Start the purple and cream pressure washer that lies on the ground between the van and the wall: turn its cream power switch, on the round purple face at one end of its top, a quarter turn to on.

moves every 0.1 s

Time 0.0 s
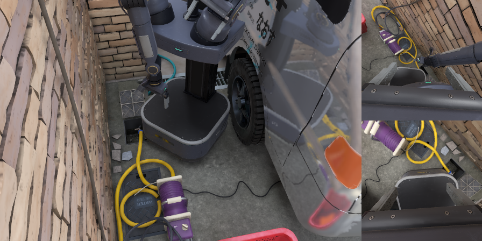C549 R473761501500600500416500555110e460626501 L518652488448583478420462547110e593589564

R499500500 L498500500500500500460
L498503492501497500460
L496507479503493501460
R499501500 L495512466506489502500
L495517457507486502460
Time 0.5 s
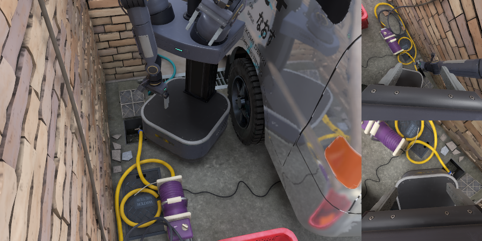C549 R473761501500600500416500555110e460626501 L517656478449583478416458534079e588581554

L495522452507484502460
L496525452507484503460
L496526453507484503500
L496528454507483503500
L497530455506483503500
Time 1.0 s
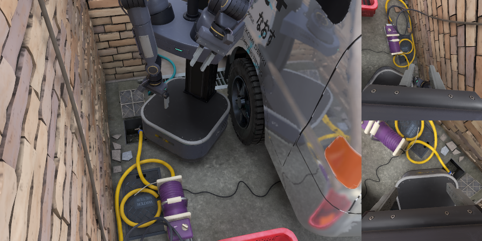C549 R473761501500600500416500555110e460626501 L515670452452584475413450501032e574569521

L497532456506484503500
L497533458506484502500
L499499498500499500500
L500500496500499500500
hold
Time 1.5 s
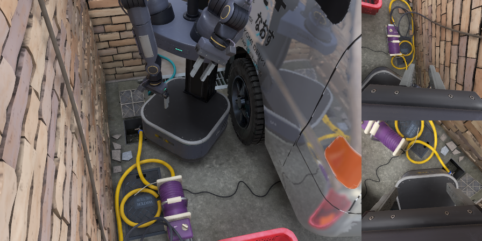C549 R473761501500600500416500555110e460626501 L516673447452584473414449494032e569568511

L498500500
hold
L498499502500501500500
L498496507499503499500
L498491513498505499500
L498487519497506499500
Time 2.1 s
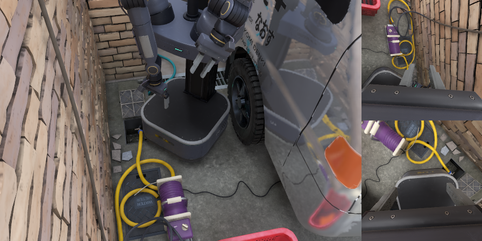C549 R473761501500600500416500555110e460626501 L516671450452584473413450500032e571568515

L499485523497508498500
L499486521497507498500
L499490516498505498500
L499495508499503499500
L499499502
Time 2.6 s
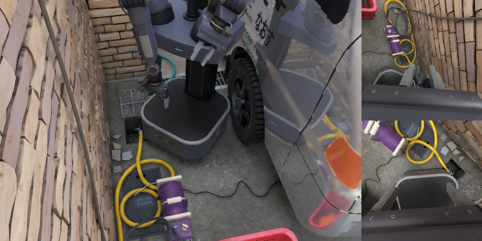C549 R473761501500600500416500555110e460626501 L516666459452584474413452510032e577570527

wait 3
L498500500
L497499500
L497499500
hold
L498500500
hold
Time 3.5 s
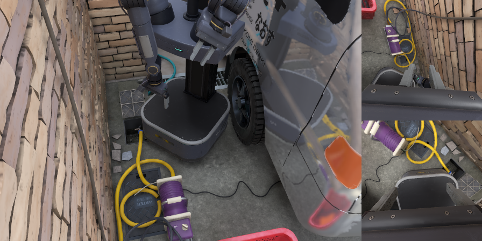C549 R473761501500600500416500555110e460626501 L515665459451584475413452510032e577570527

hold
R499502500 L498502500
R499505500e500505500 L499505500e500505500
R499509501e500508500 L499508500e501509501
R499511501e500511500 L499510500e501512501
R499514501e500514500 L498513500e500514500
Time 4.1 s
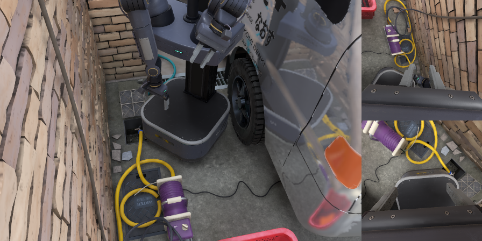C549 R473765501500600500416500555110e460629501 L515669459451584475413452510032e577573527

R499518500e500518500 L498517500e500518500
R499520500e501520500 L499520500e500520500
R499523501e502522500 L499523500e499520498
R500526501e503526499 L499526500e499520496
R500525500e502524499 L499524500e499520496
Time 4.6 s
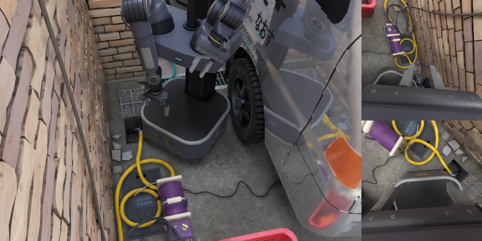C549 R473775501500600500417500555110e461641501 L515679459451584475413452510032e577584526

R499522500e501522500 L498521500e500520499
R499520501e500520500 L498520500e500520500
R499520501e500520500 L499520500e500520500
R499521501e501521500 L499520500e500520500
R499520501e500520500 L498519500e500521501
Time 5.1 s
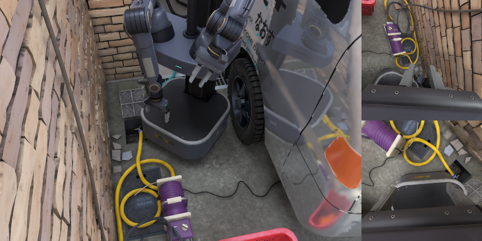C549 R473787501500600500416500555110e461653500 L515691459451584475413452510032e576595525

R500520500e499520500 L499519500e500521501
R500522500e500522500 L499521500e500521500
R499522501e501522500 L499522500e500521499
R499521501e500521500 L499521500e500521500
R500521500e500520500 L499520500e500520500
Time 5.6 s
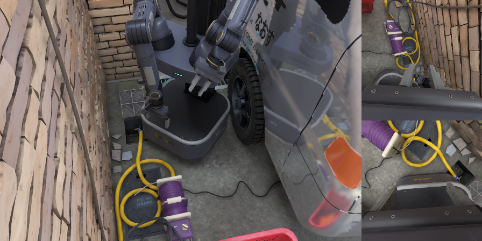C549 R473799501500600500416500555110e461664500 L515703459451584475413452510032e576606525

R500521500e500521500 L498520500e500520500
R499520501e500520500 L498520500e501521500
R499521501e500521500 L499521500e500521500
R499522501e500521500 L499521500e500521500
R500522500e501522500 L499522500e500521499
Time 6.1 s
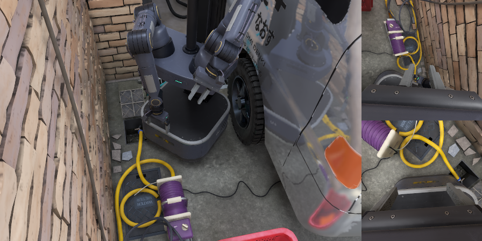C549 R473812501500600500416500555110e461676500 L515716459451584475413452510032e576618525

R500521500e501521500 L499520500e500521500
R499520501e500520500 L499519501e501521501
R499521501e500521500 L499521500e500520499
R499521500e500521500 L499521500e499520499
R500520500e500520500 L499520500e500520500
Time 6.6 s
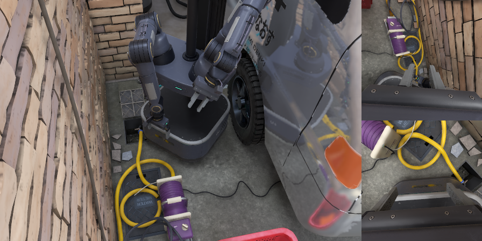C549 R473822501500600500416500555110e461687500 L515726459451584475413452510032e576629525

R500520500e500520500 L499519500e500520500
R500521501e500520500 L499519500e500520500
R499521501e500521500 L499520500e500520499
R499519501e500519500 L499519500e500520500
R499519500e500519500 L498519500e500520500
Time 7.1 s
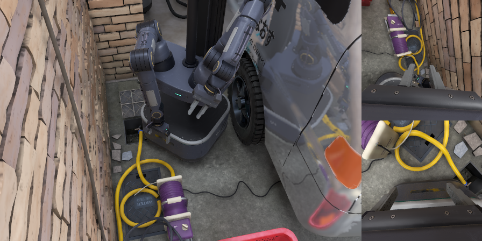C549 R472834501500600500416500555110e461698500 L515738459451584475413452510032e577641525

R500520500e500520500 L499519500e500520500
R500522500e501521500 L499521500e500520499
R500521501e500521500 L499521500e500521500
R500522501e500521500 L499522501e500521500
R500521500e500521500 L499520500e500521500
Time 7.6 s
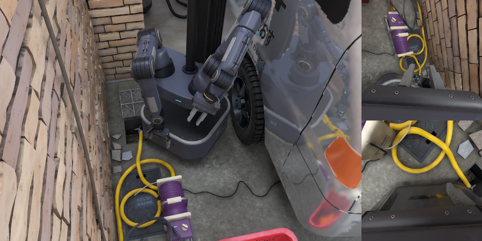C549 R473845501500600500416500555110e461709500 L515749459451584475413452510032e576652525

R499520500e500520500 L499520500e500521500
R499520500e500520500 L499520500e500521500
R500521501e500521500 L499520500e500520500
R500520501e499520500 L499519500e501521501
R500517500e498517501 L499516500e501521503
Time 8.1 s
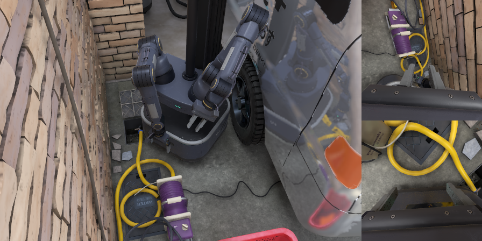C549 R473856501500600500416500555110e461721501 L515760459451584475413452510032e577663526

R500514500e498514501 L499513500e501519504
R499510501e498511501 L499510500e501513502
R499507500e499507500 L499507500e500507500
Re500504500
hold
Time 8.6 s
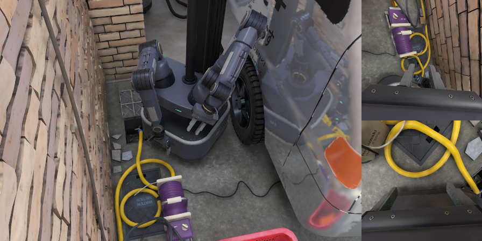C549 R472861501500600500417500555110e460725501 L515765459451584475413452510032e577670527

hold
hold
L499503499
L498510491500498500500
L497518481500495501500
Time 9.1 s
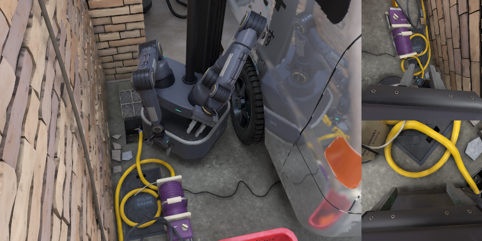C549 R472861501500600500416500555110e460725501 L515768456452583474413452508032e576670524

L495526472501492502500
L494531466501490502500
L495535463501490501500
L496535463501490501500
L496535463502489502500
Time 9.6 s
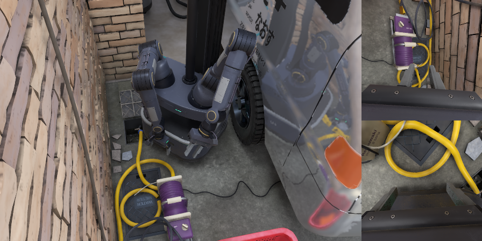C549 R472861501500600500416500555110e460725501 L512784439454583468414449493032e562671496

L495534464503489502500
L495533464503490502500
R500501501 L495534464503490502500
L495535464504490502500
L494534465504490503500
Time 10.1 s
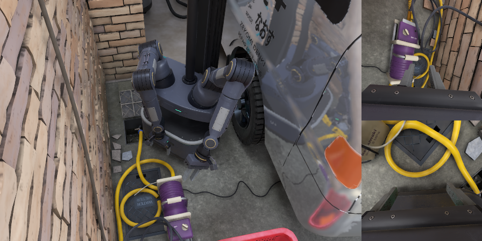C549 R473861501500600500416500555110e460725501 L510804419458584465419448473032e558687471

L494535465504489503500
L496535466505488502500
L496536467506488500500
L496537469507489499500
L497537471509488498500
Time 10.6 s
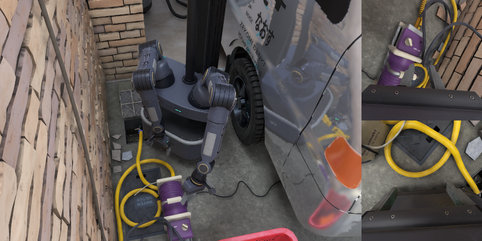C549 R472861501500600500416500555110e460725501 L508827400464588467429452448032e542704455

L498536475511488496500
L498533480511489493500
L499530484511490492500
L500528487512490491500
L501525490512491490500
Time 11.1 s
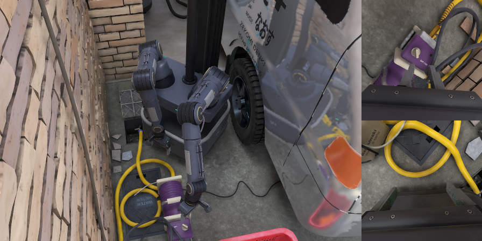C549 R472861501500600500416500555110e460725501 L508844390483597483437476426032e511727452

L500524493512491490500
L501523495511491490500
L502518497509492491500
L501513498507495493500
L500506499503497497500
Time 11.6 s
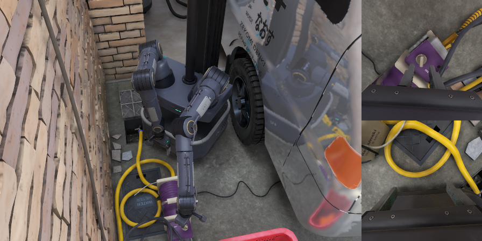C549 R472861501500600500416500555110e460725501 L508854388500600500445500417032e506750452

hold
hold
hold
hold
L501499500
hold
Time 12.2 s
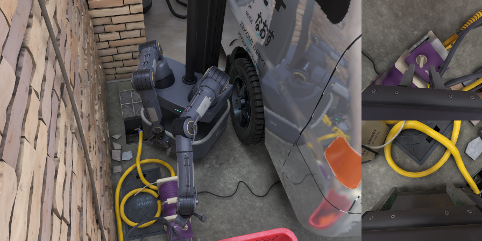C549 R472861501500600500416500555110e460726501 L508854388500600500445500416032e506750452

hold
hold
L500508501500501500500
L500516501
L500521501
L500521500
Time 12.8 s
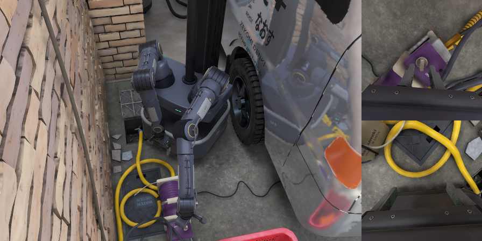C549 R472861501500600500416500555110e460726501 L508860388500600500445500417032e507756452

L500516500
L500511500
L499504500
hold
L500499500
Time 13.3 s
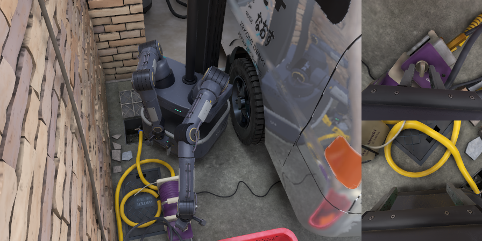C549 R472861501500600500416500555110e460726501 L508866388500600500445500417032e509761451

L500499500500500500468
hold
hold
hold
hold
hold
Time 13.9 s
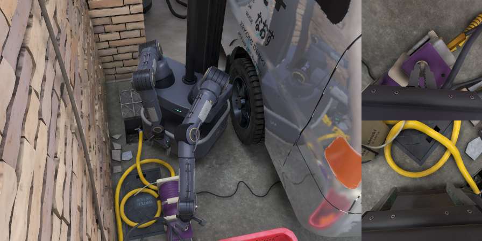C549 R472861501500600500416500555110e460726501 L508865388500600500445500417010e509761451

hold
hold
L500500500500508500500
L500500500500517500500
L500500500499527500500
L500500500499536500500e500500500
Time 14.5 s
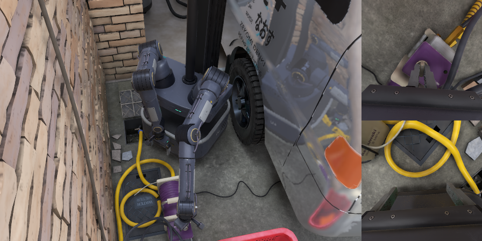C549 R472861501500600500416500555110e460726501 L508865388500600501431501428010e510761451

L500500500499541500500
L500500500499544500500
L500500500499544500500
L500500500499544501500
L500500500499541501500
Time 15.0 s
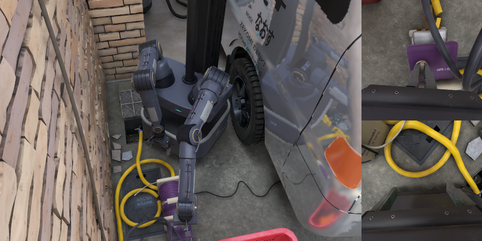C549 R472861501500600500416500555110e460726501 L508866388501600501400501498010e511760450

L500500500499536501500
L500500500499529501500
L500500500499522501500
L500500500499515501500
L500500500499509501500
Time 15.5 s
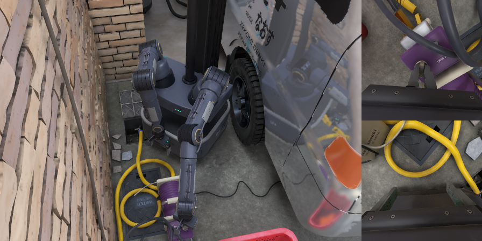C549 R472861501500600500416500555110e460726501 L508866388501600501415501553010e513759450

hold
L500500500500502501500
hold
hold
L500500500500501501522
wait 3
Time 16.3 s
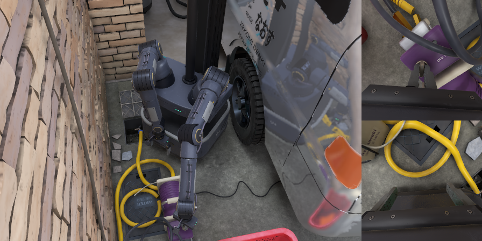C549 R472861501500600500416500555110e460726501 L508866388501600500417500555010e513759450

hold
hold
L500497500
L500490501
L500481501499500500540e492481501
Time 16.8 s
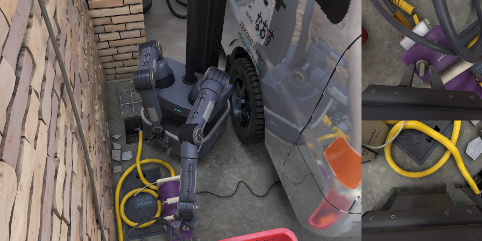C549 R472861501500600500416500555110e460726501 L509864388500600500417500556032e513757449

Re501500500 L501467501496500503540e492461501
L502457501494500507540e499444502
L503456503491500510540
L505463505489500512540
L506469507489500514540
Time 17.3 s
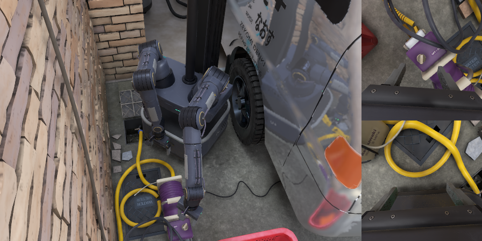C549 R472861501500600500416500555110e461725501 L510846389488599489417496556071e515729450

L508475508489500514531
R500500500 L509480509489500513500
L510483509489500512500
L509487508490501510500
L507490507492501508500
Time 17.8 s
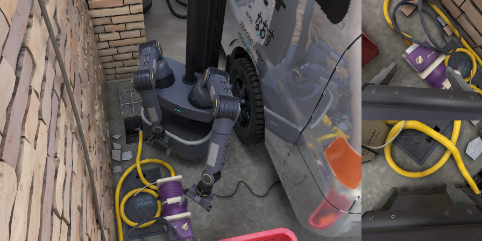C549 R472861501500600500416500555110e460726501 L515834393465588468419488557110e550714450

L503494504496501505500
hold
hold
hold
hold
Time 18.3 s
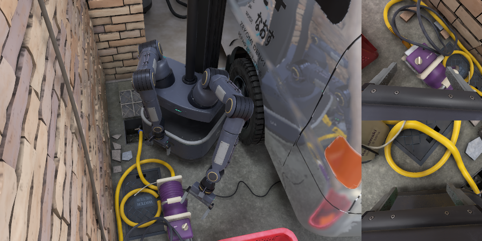C549 R473861501500600500416500555110e460725501 L516832394459584464420486559110e560715450

hold
hold
hold
hold
hold
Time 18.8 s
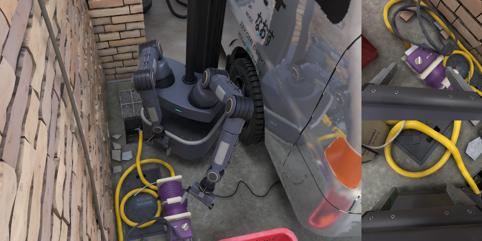C549 R473861501500600500416500555110e460725501 L516832394459584464420486559110e559715450

done
